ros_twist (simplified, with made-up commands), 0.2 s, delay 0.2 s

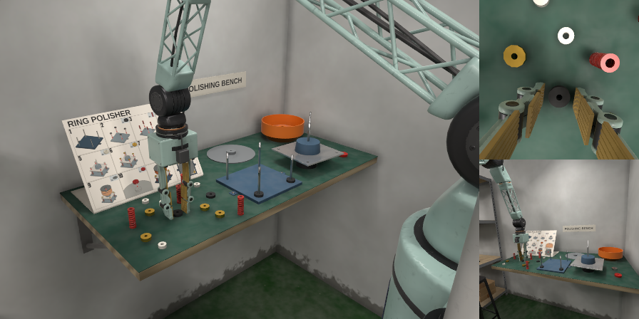R 804 58 25, 0 0 -100, -5 -100 0, 46. Base. Camera -85 608 625, 68 -62 -39, -67 -74 1

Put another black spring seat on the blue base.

twist: {linear: {x: 0.001, y: 0.002, z: -0.001}, angular: {x: 0.00, y: 0.00, z: 0.00}}
gripper: {position: 0.019}
cmd_vel: {linear: {x: 0.000, y: 0.000}, angular: {z: 0.00}}
